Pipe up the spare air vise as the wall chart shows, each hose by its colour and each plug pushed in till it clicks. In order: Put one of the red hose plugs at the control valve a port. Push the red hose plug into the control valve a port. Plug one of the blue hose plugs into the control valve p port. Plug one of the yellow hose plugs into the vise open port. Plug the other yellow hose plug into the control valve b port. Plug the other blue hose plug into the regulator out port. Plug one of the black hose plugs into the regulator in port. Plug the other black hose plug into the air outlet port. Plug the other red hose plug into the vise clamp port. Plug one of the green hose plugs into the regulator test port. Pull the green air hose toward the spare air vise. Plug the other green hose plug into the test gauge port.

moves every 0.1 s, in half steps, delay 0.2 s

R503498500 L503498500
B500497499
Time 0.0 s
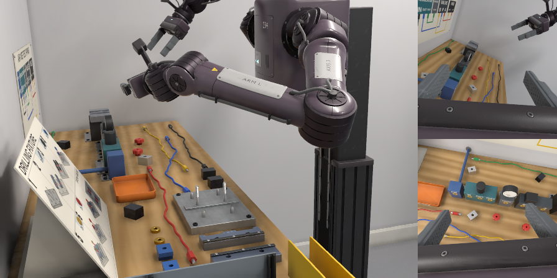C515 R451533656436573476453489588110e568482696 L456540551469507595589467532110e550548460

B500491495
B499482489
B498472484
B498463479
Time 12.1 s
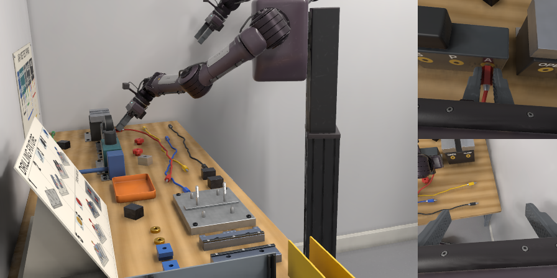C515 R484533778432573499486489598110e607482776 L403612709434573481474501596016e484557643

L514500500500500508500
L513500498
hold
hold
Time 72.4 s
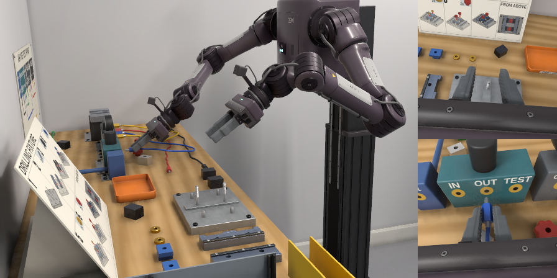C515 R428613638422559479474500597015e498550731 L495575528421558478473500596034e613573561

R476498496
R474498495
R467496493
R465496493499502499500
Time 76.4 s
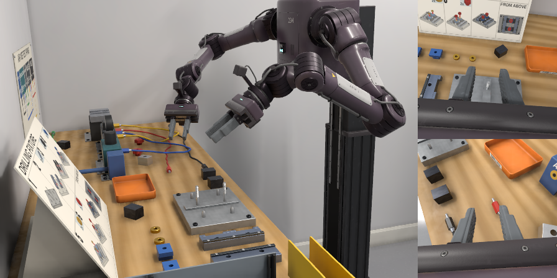C515 R469601625488561422401500514034e500538749 L495575528421558478473500596034e613573561

R547512489500464500500
R549516489500464500500
R549522489500466500500
R541530490500476500500
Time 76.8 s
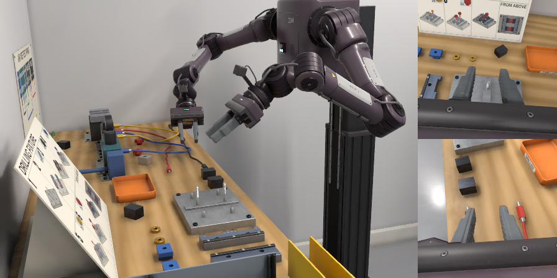C515 R479604623510561421401500488034e498537746 L495575528421558478473500596034e613573561

R531532491500486500500
R518522495
hold
R501498504500500500500
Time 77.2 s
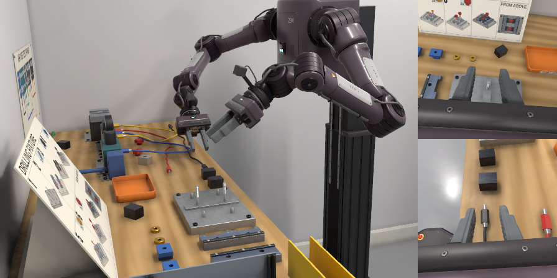C515 R487610620523561424404500472034e496539740 L495575528421558478473500596034e613573561

R501498504
R503504500
R508528494500504500500
R515552490500506500500
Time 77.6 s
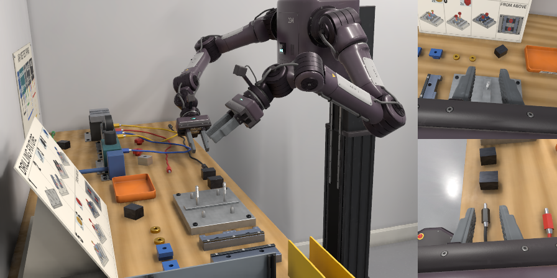C515 R487611620523561424404500472034e496539740 L495575528421558478473500596034e613573561

R514556488
R511546489
R506526494
hold
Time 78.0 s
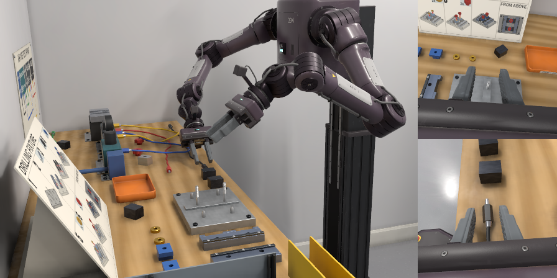C515 R489621618521561424403500474034e497544736 L495575528421558478473500596034e613573561

hold
R503498503500502500466
hold
hold
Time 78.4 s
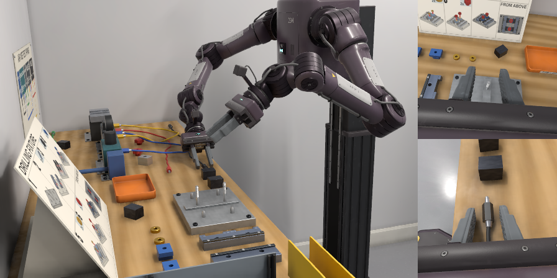C515 R490623617521561423403500474034e498546735 L495575528421558478473500596034e613573561

hold
R500498503
hold
hold
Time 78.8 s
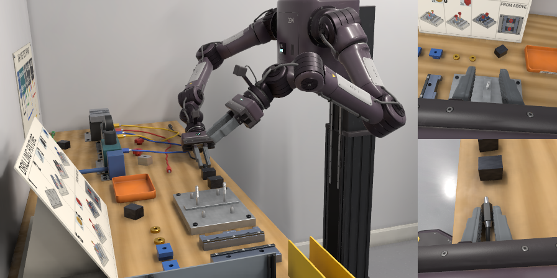C515 R490623617520561423403500475016e498546735 L495575528421558478473500596034e613573561

hold
R494470503500506500500e496484510
R486444503500516500500e497476523
R477440506499526501500
R470450507499534501500
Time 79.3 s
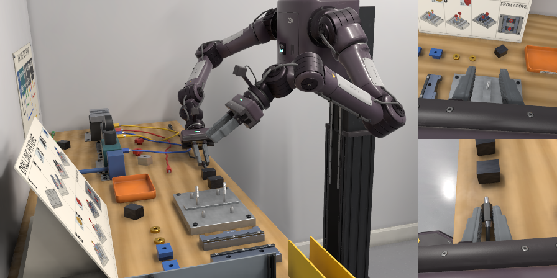C515 R488619617517561423402500478015e497545736 L495575528421558478473500596034e613573561

R465458508499538499500
R459464508499538499500
R455470509500538500500
R455474509500538500500
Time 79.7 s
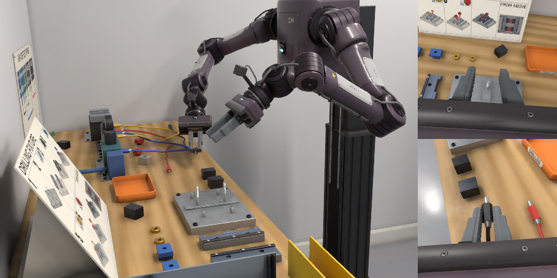C515 R481609618497561421400501504015e499543743 L496575528421558478473500596034e613573561

R455478509500538500500
R455482512501538501500
R455484512500538500500
R455488512500538500500
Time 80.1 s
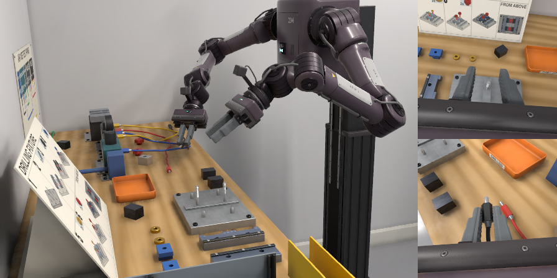C515 R471604620475561425405501532015e500543745 L495575528421558478473500596034e613573561

R454492513500538503500
R454494513500538503500
R454496513500538500500
R454498513500538500500
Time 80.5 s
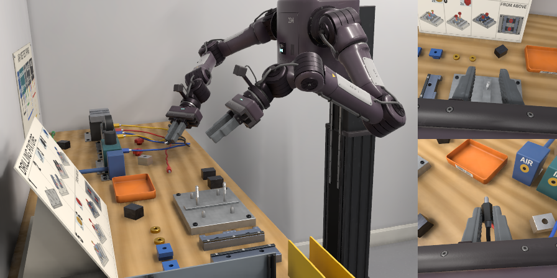C515 R460602622454561435419500558015e500544744 L495575528421558478473500596034e613573561

R452500515500538500500
R452504515500538500500
R451510513500540500500
R451514513500540500500
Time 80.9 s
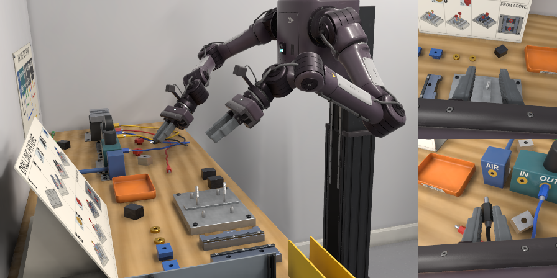C515 R450602625438561451438500579015e499547739 L495575528421558478473500596034e613573561

R451520513500538500500
R454526513501536501500
R461534509501526501500
R469538503499516501500
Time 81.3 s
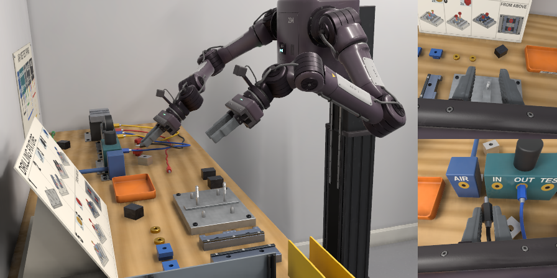C515 R438606627426561471464500593015e499552729 L495575528421558478473500596034e613573561

R483524503
R496506504500502500500
hold
hold
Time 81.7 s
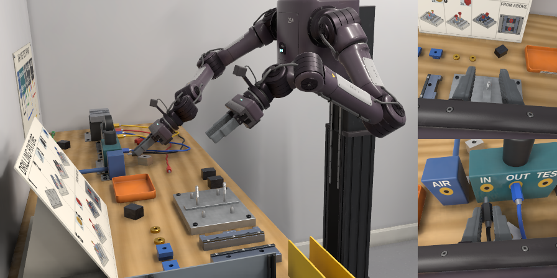C515 R432613627423561479474500597015e499554722 L495575528421558478473500596034e613573561

R493500499500502500500
R480500495
R474498495500502500500
R476498496
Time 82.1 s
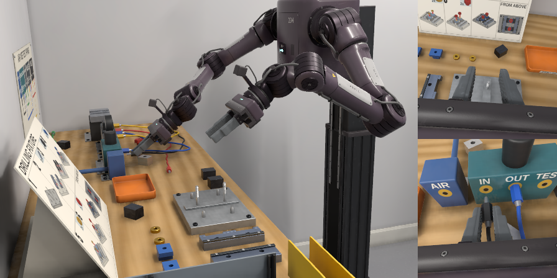C515 R431613627423561480475500597015e499554721 L496575528421558478473500596034e613573561

R476498496
R474496495
R470496493
R466494492497500500500
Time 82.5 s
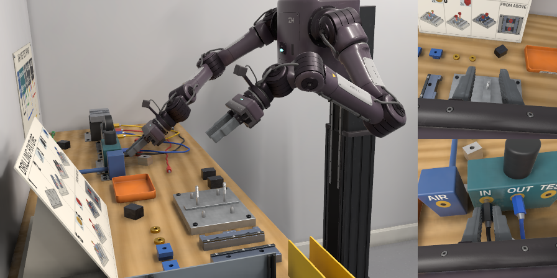C515 R426613626423561481476499597015e498554718 L496575529421558478473500596034e613573561

R467494493497500500500
R479494496497500500500
R496496501
R511496505497502506500
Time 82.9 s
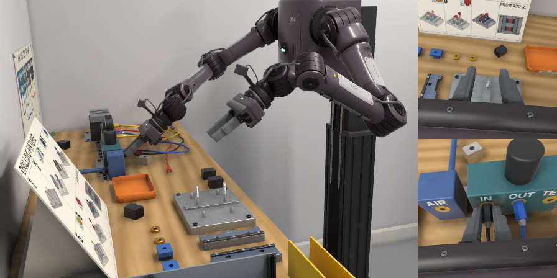C515 R424613625425564482475499597015e498554715 L496575529421557478473500596034e612573561

R516496504
R516496504499500501500
hold
hold
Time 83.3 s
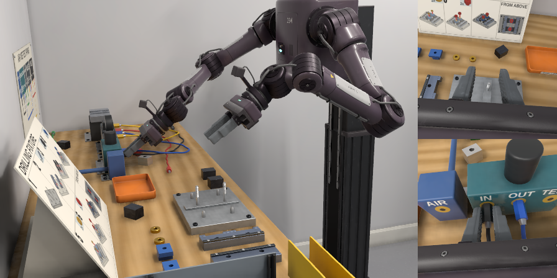C515 R424613625423562482476500597015e498553717 L494576528422558478473500596034e612573561

R513496504500498500513
hold
hold
hold
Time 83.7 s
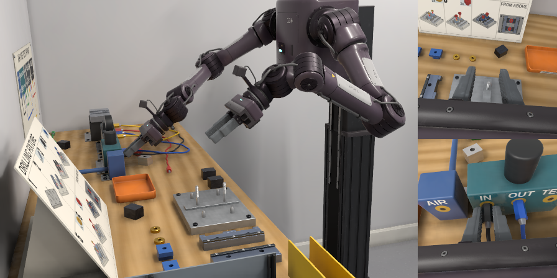C515 R425613625424561480475500597015e498553717 L495575528421558478473500596034e613573561

hold
R504496504500502500500
R500498503
R504484501
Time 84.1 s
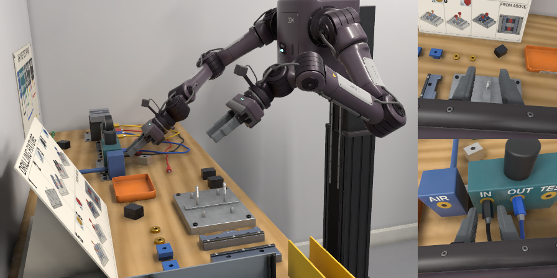C515 R427612626424561480475500597028e498553718 L496575529421558478473500596034e613573562

R513464507500500500511
R520444531500502500500
R523434559500506500500
R521442585499516501500
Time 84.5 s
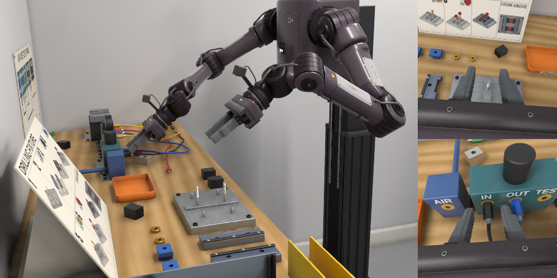C515 R428607627424562481476500597039e498553720 L495575528421558478473500596034e613573561

R516458602500526503500
R513470610501532501500
R510478613501534501500
R512484617500536503500
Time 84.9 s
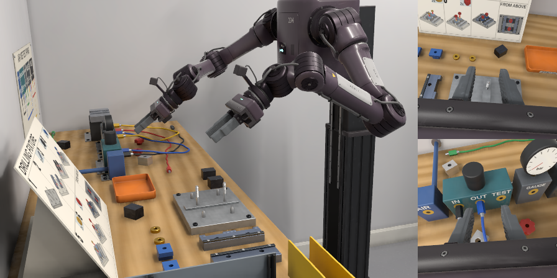C515 R432596645421561492490500599039e501554733 L495575529421558478473500596034e613573561

R513488619500538503500
R512492617501538501500
R510496616501540501500
R513500613501540501500
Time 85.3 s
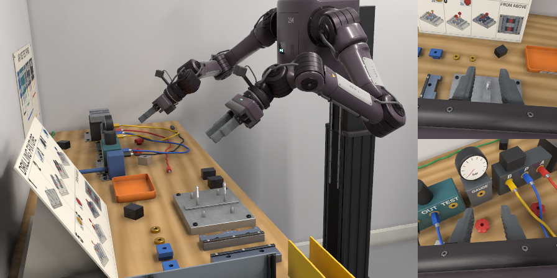C515 R434593670421559513516500599039e509558745 L495575528421558478473500596034e613573561

R514502614501540501500
R517504614500538503500
R519508616501538501500
R520510614501538501500
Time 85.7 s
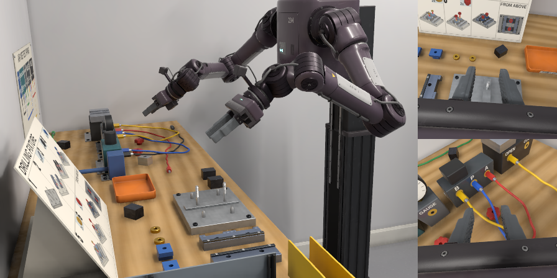C515 R436593695427559535544500590039e517562752 L495575528421558478473500596034e613573561

R520512614501538501500
R524516613503536503500
R527520610503532503500
R530526607501526501500
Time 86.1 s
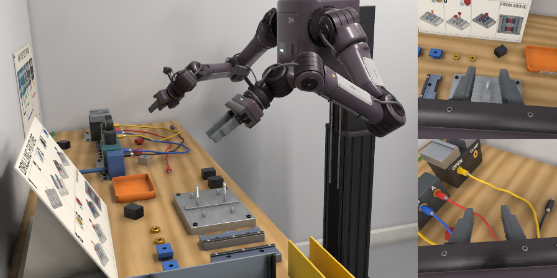C515 R440595719439557555567500574039e526563760 L495575528421558478473500596034e613573561

R531530603501522499500
R535538593
R539544577500504500500
R539542555
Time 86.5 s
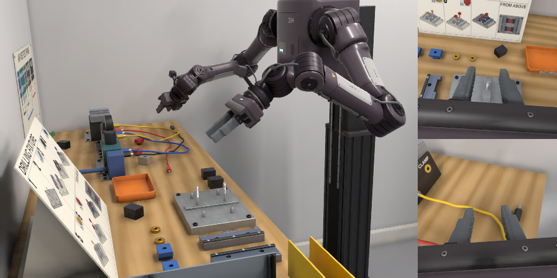C515 R446602742450557565579500561039e535560768 L495575529421558478473500596034e613573561

R534536533
R520522514
hold
hold
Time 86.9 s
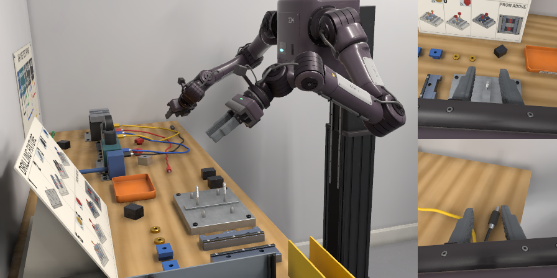C515 R454610753450556566580500560039e542552777 L495575529421558478473500596034e613573561

R503498500
R503504503
R500528511501502501500
R496550521501504501500
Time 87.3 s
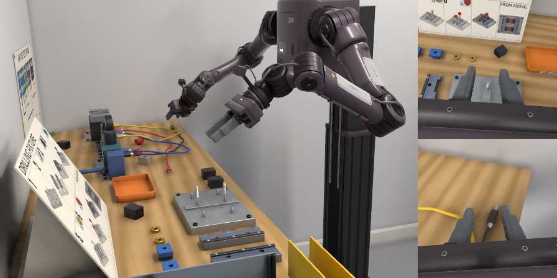C515 R454611753450557566580500560039e542552777 L495575529421558478473500596034e613573561

R493554521
R493546516
R496526510
hold
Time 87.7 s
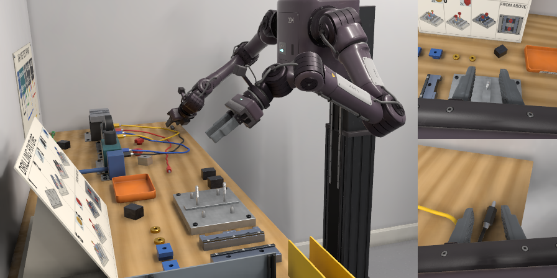C515 R452621757451556567581500559039e537550776 L495575529421558478473500596034e613573561

hold
R506498500500500500461
R503498500
hold
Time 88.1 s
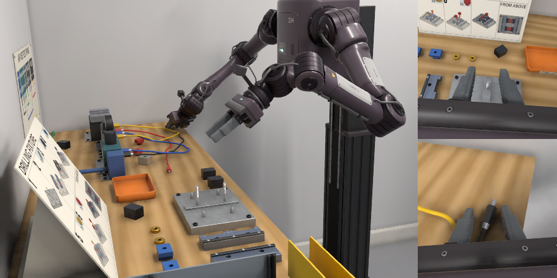C515 R452623757451556567581500559039e536550776 L495575529421558478473500596034e613573561

hold
hold
hold
hold
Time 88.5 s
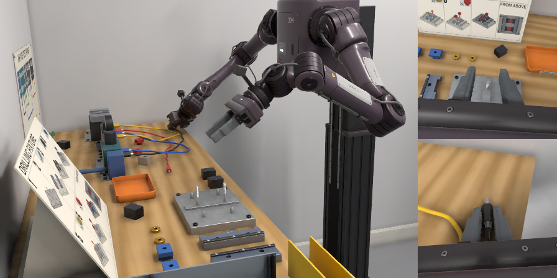C515 R452623757451556567581500559016e536550776 L495575529421558478473500596034e613573561

hold
R504468499
R507434493
R512414481
R524412467
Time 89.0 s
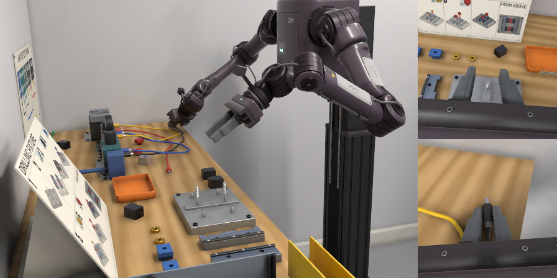C515 R452618757451556567581500559015e537550776 L495575529421558478473500596034e613573561

R536426446501496501500e521520495
R543448424501492501500e503510494
R544472409500482500500
R541488403500474500500
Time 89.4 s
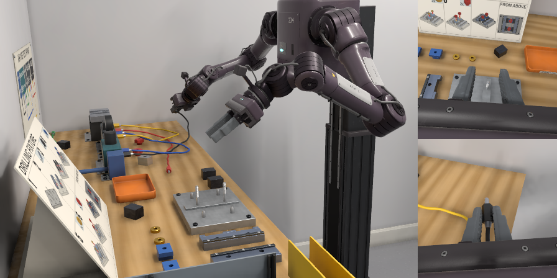C515 R458602747449556566579500561015e545554777 L495575529421558478473500596034e613573561

R538492400500468500500
R534494399500464500500
R531494399500464500500
R527494401499464499500
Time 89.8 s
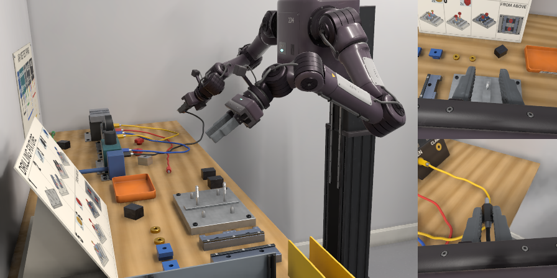C515 R467599726437555554565500576015e540553776 L495575529421558478473500596034e612573561

R524494401499464499500
R523494402500462500500
R523494402500462500500
R521494404499464499500
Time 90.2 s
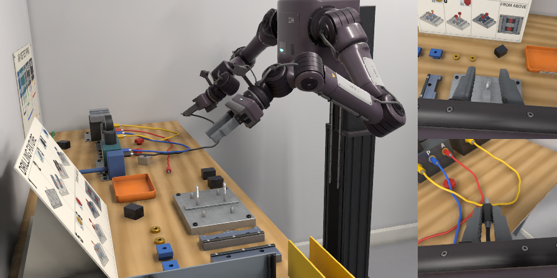C515 R473598704424555535542500591015e532556770 L495575528421558478473500596034e612573561

R518494401499464499500
R514494399500462500500
R508494397500462500500
R501494392499464499500
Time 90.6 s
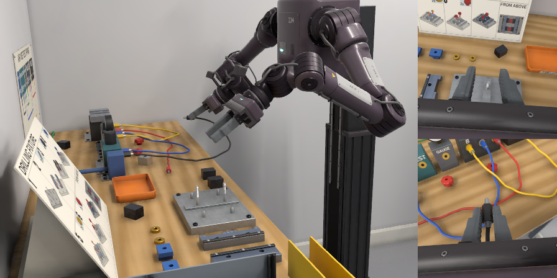C515 R477597682418556513515500599015e524560761 L495575528421558478473500596034e613573561

R494496391499466499500
R484496393500466500500
R472498394500470500500
R462500402499478499500
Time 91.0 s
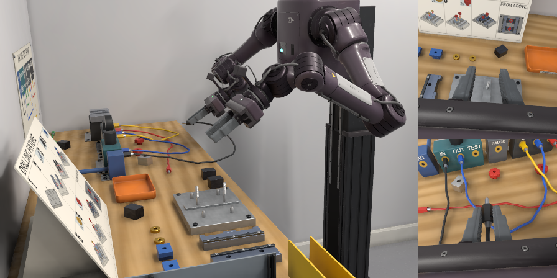C515 R476596658418556490488499599015e512561746 L495575528421558478473500596034e613573561

R449500412499488499500
R439500419
R435506423
R431510427
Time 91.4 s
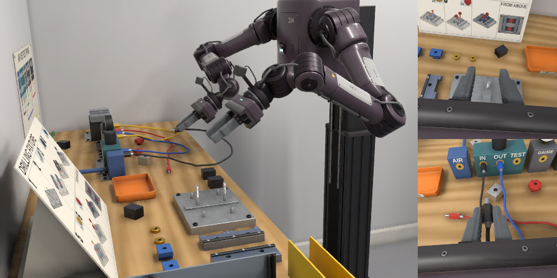C515 R466596636419556479475499597015e495546727 L495575528421558478473500596034e613573561

R427518432
R428526436
R434538444
R441548457
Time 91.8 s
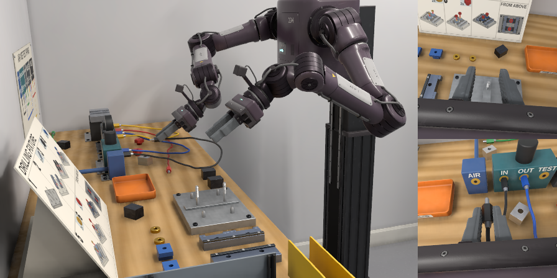C515 R450600620420556480475499597015e490534711 L495575528421558478473500596034e613573561

R456550474
R472544486
R487528496
hold
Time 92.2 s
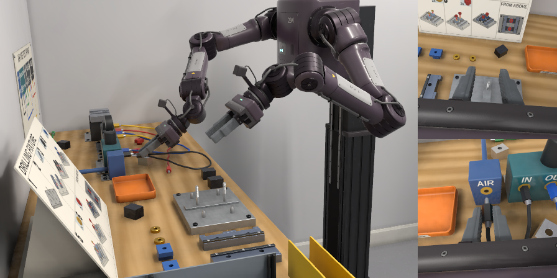C515 R438610611420556479475499597015e492533698 L495575528421558478473500596034e613573561

hold
hold
hold
hold
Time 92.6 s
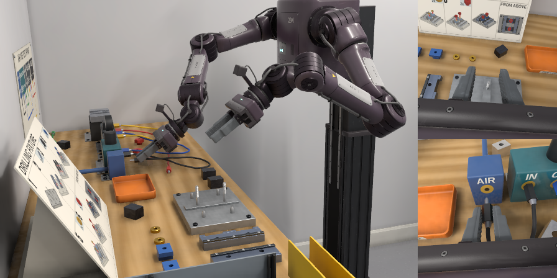C515 R437613610420556479474500597015e493534696 L495575528421558478473500596034e613573561

hold
R489496500501500499500
R477496497501498496500
R475496498
R476496496
R476496496
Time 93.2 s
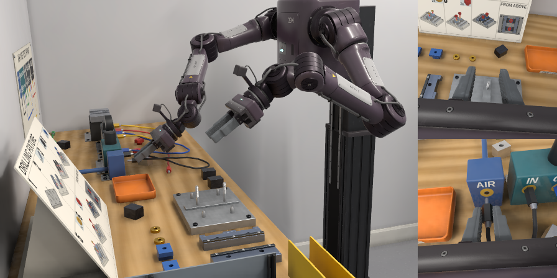C515 R434613610421557479474499596015e493534695 L495575528421558478473500596034e613573561

R474496495
R469496495
R465496493
R467496493499500501500
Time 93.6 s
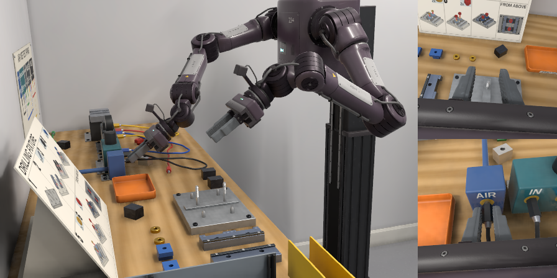C515 R430612609422558479473499596015e494534693 L496575529421558478473500596034e613573561

R477494497497500500500
R493496502
R510496504497500506500
R514496505497500506500
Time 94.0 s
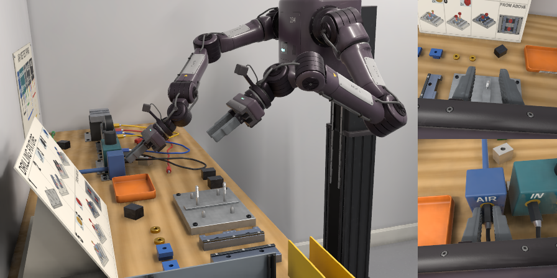C515 R429613609423560479473499596015e494535692 L496575529421558478473500596034e612573561

hold
hold
hold
R511496503500500500513
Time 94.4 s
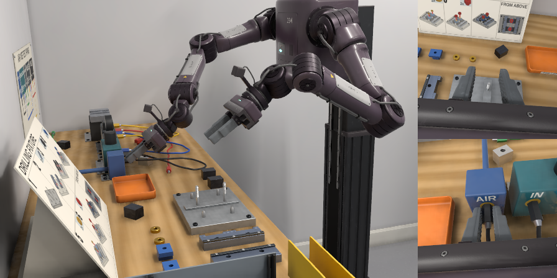C515 R429613609421558478473500596015e493534694 L495576528421558478473500596034e613573561

hold
R513496504
hold
hold
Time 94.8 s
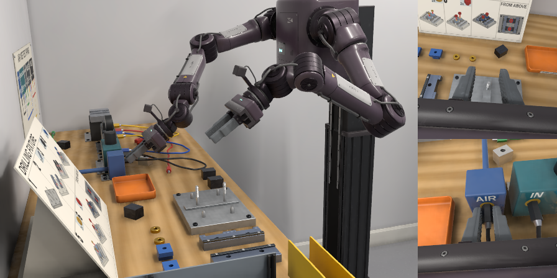C515 R429613609421558478473500596015e493534694 L495575528421558478473500596034e613573561

hold
R500496503
R506484503
R513468504500498500503
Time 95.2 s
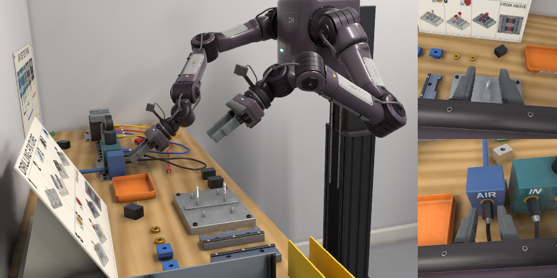C515 R431612609421558478473500596028e493534694 L496575529421558478473500596034e613573562

R524462507501488496500
R534464508504478490500
R537472505504470487500
R535482504505466486500
